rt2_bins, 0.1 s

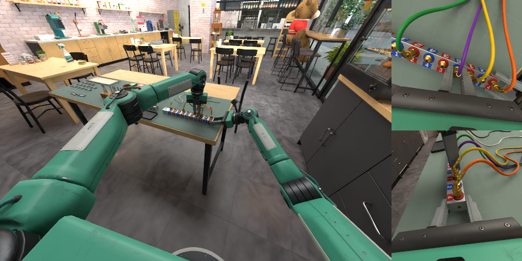R 767 90 20, 11 92 -38, 99 -13 0, 35. L 785 190 50, 0 0 -100, 10 -99 0, 15. Camera 139 23 469, 74 20 -64, 26 -97 0

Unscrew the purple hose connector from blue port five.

0 128 128 128 128 128 128 198 128 128 128 128 128 167 236
